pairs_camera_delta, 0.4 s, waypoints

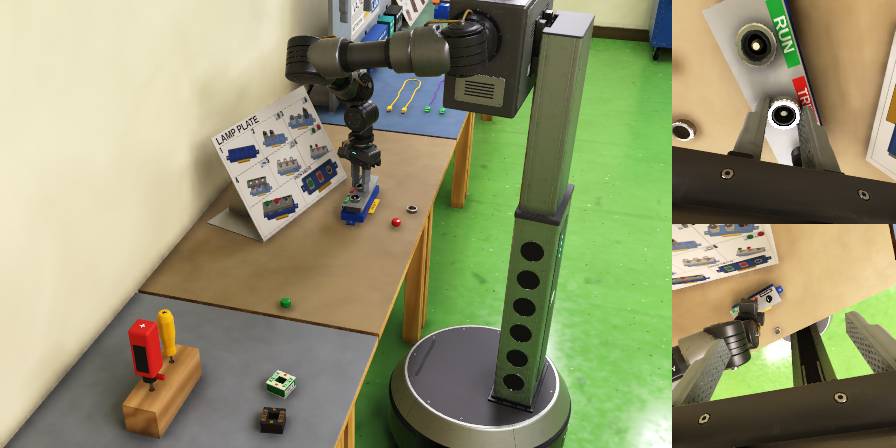R 54 -567 2209, 0 86 52, 53 -44 72, 110. L 68 -109 2296, 0 86 51, -66 -39 65, 28. Base. Camera 1166, 0 -85 -52

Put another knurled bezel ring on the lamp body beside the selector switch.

R: position x=-1 y=+0 z=+0 | L: position x=-1 y=+1 z=+2 rotation rx=+0.2 ry=+42.7 rz=+25.8 grip=-28 | base forward=+0 left=+0 turn_left=+0.0
